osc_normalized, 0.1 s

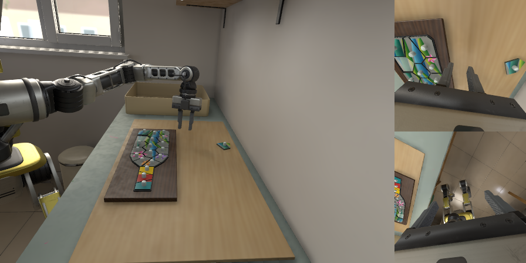R 320 -118 331, 0 0 -100, 0 -100 0, 110. L 224 589 78, 6 -11 -99, 83 56 -1, 33. Base. Camera 856 -6 431, -63 67 -39, 70 71 7

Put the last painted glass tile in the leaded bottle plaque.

[0.000, 0.000, 0.000, 0.000, 0.000, 0.000, -1.00, 0.140, 0.102, 0.001, 0.000, 0.001, 0.272, 0.41, 0.000, 0.000, 0.000]
